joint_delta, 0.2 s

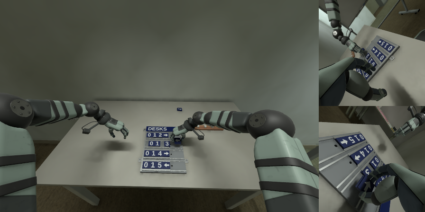R joints 112 16 22 76 -14 -41 -87, 550 -96 55, 0 1 -100, -1 100 1, 32, tips 13 16 105, 20 61 105, 6 61 105, -9 36 47. L joints 132 22 -4 86 -37 -49 -81, 510 228 137, 0 0 -100, -1 100 0, 48, tips 13 -9 105, 20 -69 106, 5 -69 105, -8 -34 55. Torso joints 676. Base. Camera 142 3 642, 78 2 -62, 3 -100 0

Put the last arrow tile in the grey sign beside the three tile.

R500500497508499515495485t501515497i499493498m500493498r500500500 L500500500500500500500501t500500500i500499500m500500500r500500500 B500500500
